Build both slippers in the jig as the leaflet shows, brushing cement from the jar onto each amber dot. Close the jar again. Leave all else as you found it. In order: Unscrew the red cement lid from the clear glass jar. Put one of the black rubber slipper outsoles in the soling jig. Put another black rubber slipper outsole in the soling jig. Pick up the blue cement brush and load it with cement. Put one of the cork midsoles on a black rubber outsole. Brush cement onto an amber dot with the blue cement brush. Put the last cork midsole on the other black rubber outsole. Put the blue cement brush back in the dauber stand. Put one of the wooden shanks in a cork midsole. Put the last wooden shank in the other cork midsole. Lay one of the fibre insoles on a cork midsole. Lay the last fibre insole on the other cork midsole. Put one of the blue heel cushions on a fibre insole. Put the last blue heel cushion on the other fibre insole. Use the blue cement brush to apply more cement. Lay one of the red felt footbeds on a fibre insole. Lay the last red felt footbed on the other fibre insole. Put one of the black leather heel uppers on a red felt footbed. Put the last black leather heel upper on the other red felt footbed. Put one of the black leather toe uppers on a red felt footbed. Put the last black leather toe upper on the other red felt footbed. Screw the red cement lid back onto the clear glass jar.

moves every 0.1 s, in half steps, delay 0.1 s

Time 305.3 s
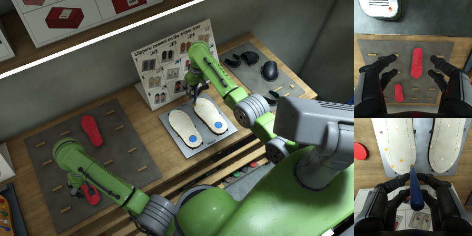C556 R519766464495600502414497450009t519489646i518514647m482506645r482495645e565710398 L424750348500600500414500449070t519543647i518457647m482457647r482544647e487714310

R503512497
R503508497
hold
R503496500
R506486500
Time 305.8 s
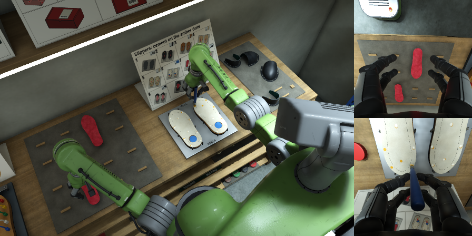C556 R519767463495600503414497450009t519489646i518514647m482506645r482495645e565711397 L424750347500600500414500449070t519543647i518457647m482457647r482544647e487714310

R521480500
R538482499
R547490498
R545500499
R528508501
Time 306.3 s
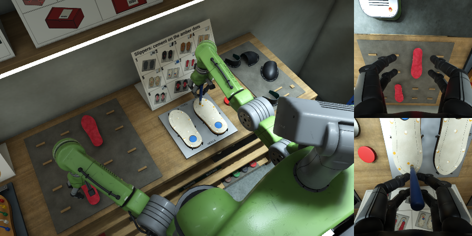C556 R526764464495600503414497450009t519489646i518514647m482506645r482495645e569711396 L424750348500600500414500449070t519543647i518457647m482457647r482544647e487714310

R511514499
R501518498
R500516497
hold
hold
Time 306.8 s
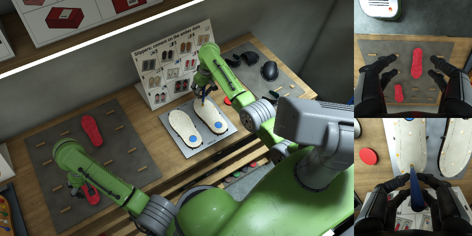C556 R528767464495600503414497450009t519489646i518514647m482506645r482495645e571713395 L424750348500600500414500449070t519543647i518457647m482457647r482544647e487714310

R504496498
R504488501
R511482515t500512495i500478490
R519480530
R524488536
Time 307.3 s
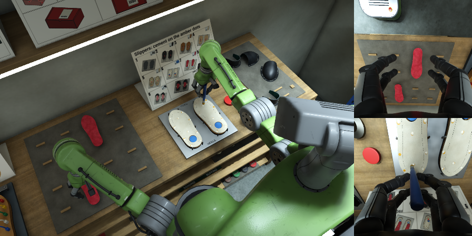C556 R530765466495600503414497450009t519488646i518514647m482506645r482495645e571712396 L424750348500600500414500449070t519543647i518457647m482457647r482544647e487714310

R524500534
R516510522
R509512508
R501514498
R500514497
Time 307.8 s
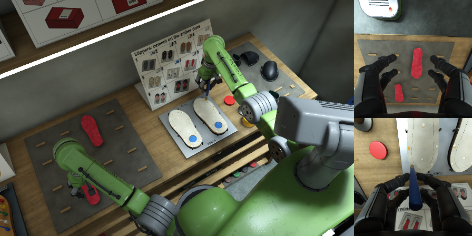C556 R534766472495600502414497450009t519488646i518513647m482506645r482495645e572710402 L424750348500600500414500449070t519543647i518457647m482457647r482544647e487714310

hold
hold
R503498497
R505488494
R518482479e511514481
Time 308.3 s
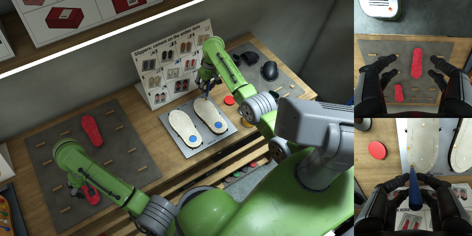C556 R534766472495600503414497450009t519488646i518513647m482506645r482495645e572710401 L424750348500600500414500449070t519543647i518457647m482457647r482544647e487714310

R534480458e522528466
R543490447
R542500449
R527510468
R512514489498498499500
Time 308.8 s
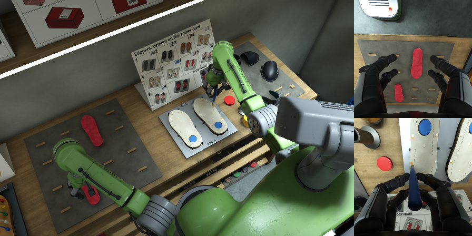C556 R542765461494600504414497450009t519488646i518513647m482506645r482495645e578718391 L424750347500600500414500449070t519543647i518457647m482457647r482544647e487714310

R502518501
R500516500498500499500
R501510498
R504506495
R504496495
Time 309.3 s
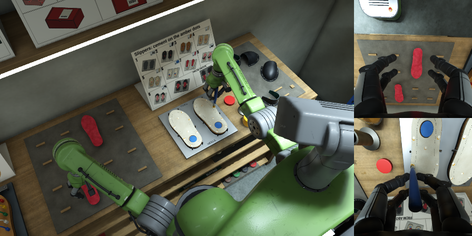C556 R542767462495600503414497449009t519488646i518513646m482506645r482495645e578718391 L424750348500600500414500449070t519543647i518457647m482457647r482544647e487714310

R503486497
R500474500
R501466498
R501464498
R503470497
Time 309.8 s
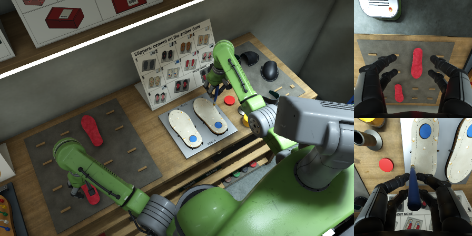C556 R542761462495600503414497449009t519488646i518513647m482506645r482495645e578715392 L424750348500600500414500449070t519543647i518457647m482457647r482544647e487714310

R503482497
R501492498t500514494i500480491
hold
hold
R523490498
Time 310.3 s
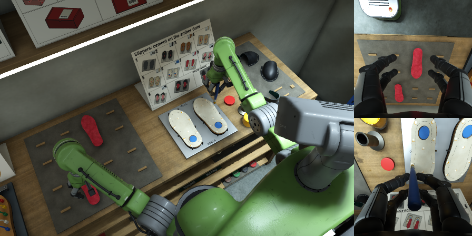C556 R542759462495600503414497449009t519488646i518513647m482506645r482495645e578714392 L424750348500600500414500449070t519543647i518457647m482457647r482544647e487714310

R545480497
R572472496502500501500
R589466498
R601464500
R602468498500500500500
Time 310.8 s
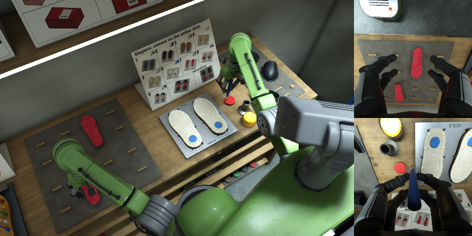C556 R560751462494600504414497449009t519488646i518513647m482506645r482495645e586712389 L424750348500600500414500449070t519543647i518457647m482457647r482544647e487714310

R600476497
R592488497
R562506498
R533520499
R510522498
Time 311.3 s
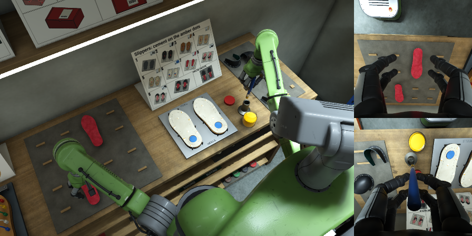C556 R579751461494600504414497449009t519488646i518513647m482506645r482495645e594713387 L424750348500600500414500449070t519543647i518457647m482457647r482544647e486714310

R501516498
R500508497
R500504497
hold
hold
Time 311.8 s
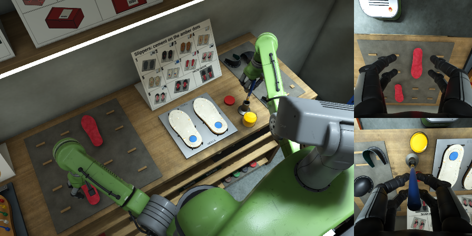C556 R579753461494600504414497449009t519488646i518513647m482506645r482495645e594714386 L424750348500600500414500449070t519543647i518457647m482457647r482544647e487714310

hold
R503504497
R505512494503500500500
R505520491
R504526493
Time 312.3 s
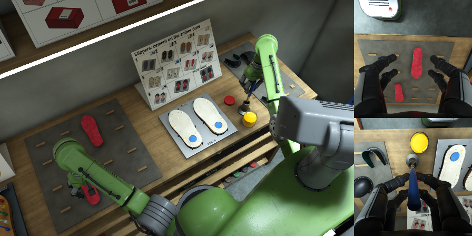C556 R580755461495600505414498449009t519488646i518513647m482506645r482495645e595716386 L424750348500600500414500449070t519543647i518457647m482457647r482544647e487714310

R501528496500502500500
R501530498
R500532500
R500530500
R498530499
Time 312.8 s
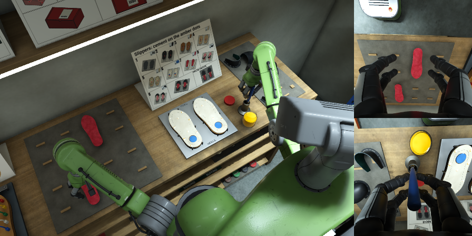C556 R580763461495600505413498450009t519488646i518513647m482506645r482495645e595721384 L424750348500600500414500449070t519543647i518457647m482457647r482544647e487714310

R498530499
R498528499
R500524500
R500520500
R500514500
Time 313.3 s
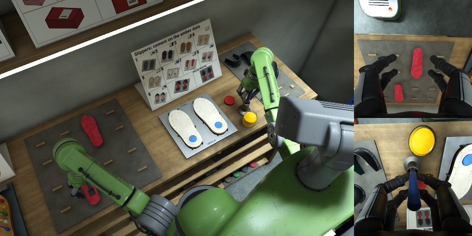C556 R579771461495600505413498450009t519488646i518513647m482506645r482495645e595725383 L424750348500600500414500449070t519543647i518457647m482457647r482544647e487714310

hold
hold
hold
hold
Rt500511495i500485494m500487493r500513493
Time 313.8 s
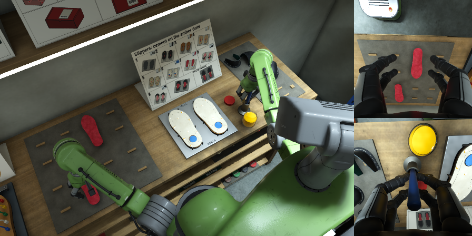C556 R579772461495600505413498450009t519488646i518513647m482506645r482495645e595726383 L424750348500600500414500449070t519543647i518457647m482457647r482544647e487714310

R501500498t500504498i500495498m500495498r500505498
Rt500499500i500501500m500501500r500499500
Rt500499500i500501500m500501500r500499500
Rt500498500i500501500m500502500r500498500
Rt500498500i500502500m500502500r500498500
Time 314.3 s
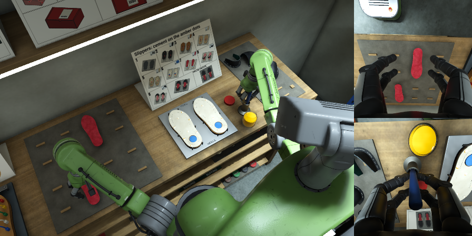C556 R579772461495600505413498450013t519486647i518515647m482508646r482493646e595726383 L424750348500600500414500449070t519543647i518457647m482457647r482544647e487714310

Rt500494500i500505500m500507500r500493500
Rt500489500i500510499m500514500r500485500
Rt500492500i500508500m500514501r500485501
Ri500504500
Ri500501500
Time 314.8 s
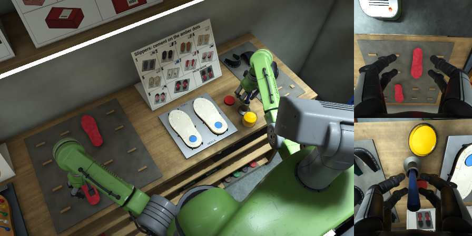C556 R579772461495600505413498450031t519476647i518524647m482520646r482480646e595726383 L424750348500600500414500449070t519543647i518457647m482457647r482544647e487714310

Rr500498500
R501496498m500501500 L500500500
R501490498 L489512509
R501482498 L477530520
R500470497 L461550533500502500500e464524527
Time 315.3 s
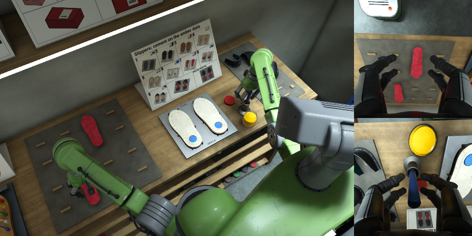C556 R579771461495600505413498450032t519476647i518524647m482524647r482476647e595725383 L422753350500600500414500449070t519543647i518457647m482457647r482544647e484716312

R500462497 L451564542
R500458497 L448572545
R501458498 L452574543
R501458498 L468562531
R504458498 L483548517
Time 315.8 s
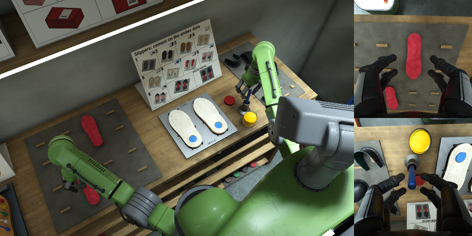C556 R579760461495600505413498450032t519476647i518524647m482524647r482476647e595719384 L410771361501600499413501450070t519543647i518457647m482457647r482544647e473723320

R504456498 L495530503
R503456497 L500518500
R503458497 L503510497
R508460494 L501506498
R531472479497500497500
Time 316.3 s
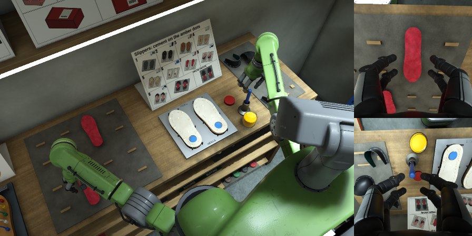C556 R580750461495600505413498450032t519476647i518524647m482524647r482476647e594714385 L409776362500600500413500450070t519543647i518457647m482457647r482544647e473726320

R555488463494498495500
R569500454494498495500
R569506454494500495500
R557510462494500495500
R541510474
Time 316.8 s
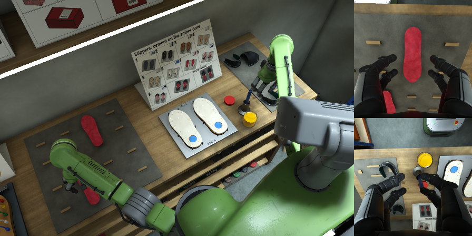C556 R595749450499600501414500449032t519476647i518524647m482524647r482476647e600712377 L409776361500600500413500450070t519543647i518457647m482457647r482544647e473726320

R522506487
R508502494498500499500
hold
hold
hold
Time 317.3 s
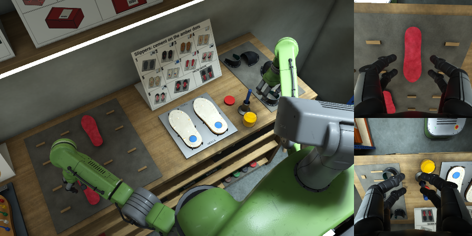C556 R598750449500600500414500449032t519476647i518524647m482524647r482476647e600712376 L409777362500600500413500450070t519543647i518457647m482457647r482544647e473726320

hold
Re499510510 L503498497
hold
hold
hold
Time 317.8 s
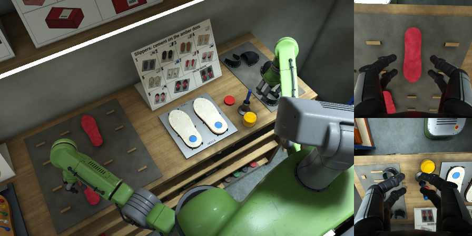C556 R598750449500600500414500449032t519476647i518524647m482524647r482476647e600713376 L409777361500600500413500450070t519543647i518457647m482457647r482544647e473726320

L501506498
L501516498
L502528501
L502536501
L503540500
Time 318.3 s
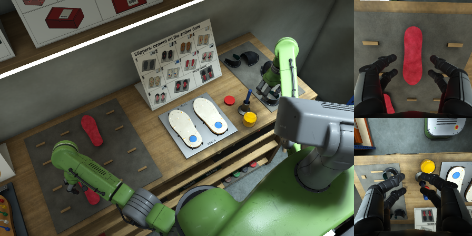C556 R598750449500600500414500449032t519476647i518524647m482524647r482476647e600713376 L409782362500600500413500450070t519543647i518457647m482457647r482544647e473728320

L501536498
L501526498
L501516498
L501508498
hold
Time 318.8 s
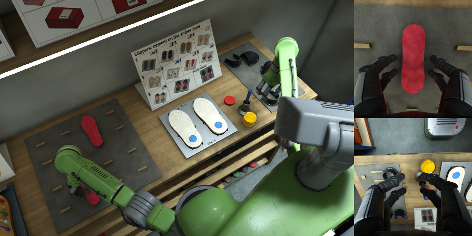C556 R598750449500600500414500449032t519476647i518524647m482524647r482476647e600713376 L409789362500600500413500450070t519543647i518457647m482457647r482544647e474731320

hold
Lt500497500i500502500m500503500r500498500
Lt500495500i500505500m500505500r500495500
Lt500495500
Lt500495500i500505500m500505500r500495500
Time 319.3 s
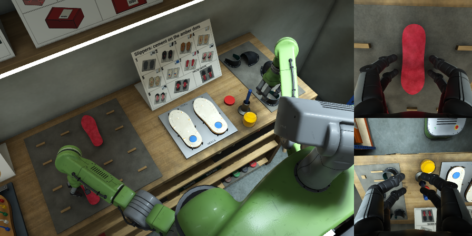C556 R598750449500600500414500449032t519476647i518524647m482524647r482476647e600713376 L409789362500600500413500450062t519539647i518461647m482460647r482540647e474731320

Lt500495500i500505500m500505500r500495500
Lt500495500i500505500m500505500r500495500
Lt500495500i500505500m500505500r500495500
Lt500495500i500506500m500505500r500495500
Lt500495500i500506500m500505500r500495500
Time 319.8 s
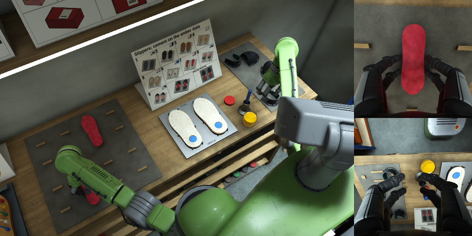C556 R598750449500600500414500449032t519476647i518524647m482524647r482476647e600713376 L409789362500600500413500450049t519532647i518467647m482466647r482534647e474731320

Lt500495500i500506500m500501500r500499500
Lt500495500i500506500
Lt500499500i500506500
Lt500496499i500507498m500508498r500492498
Lt500494498i500509497m500511498r500488498
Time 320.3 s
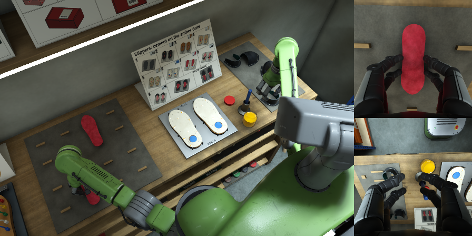C556 R598750449500600500414500449032t519476647i518524647m482524647r482476647e600713376 L409789362500600500413500450040t519529647i518472647m482468647r482533647e474731320

Lm500509498r500489498
Lt500493498i500509498m500508499
L501500498t500495499i500508498m500509498r500491498
Lt500496499i500510498m500510498r500489498
L501498498t500495499i500511497m500511497r500488497
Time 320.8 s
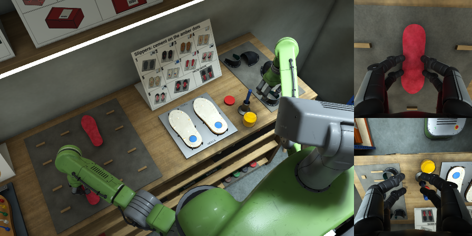C556 R598750449500600500414500449032t519476647i518524647m482524647r482476647e600713376 L409788362500600500413500450031t519523645i518476646m482472646r482530646e474731320

L501496498t500494499i500512497m500513497r500486497
L501494498t500493498i500513496m500514497r500485496
L501490498t500492497i500515495m500515496r500483495
L504486498m500516496
L514474502500498500500
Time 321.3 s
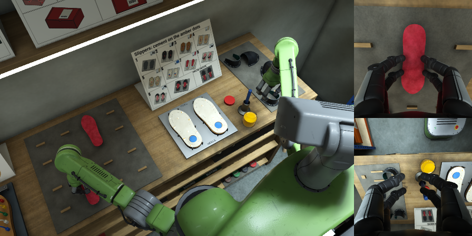C556 R598750449500600500414500449032t519476647i518524647m482524647r482476647e600713376 L409787362500600500413500450031t519523646i518476646m482472646r482530646e474731320

L532464509
L564464518500496500500
L590472527500494500500
L603478531498494499500
L607482532498494499500e558504494
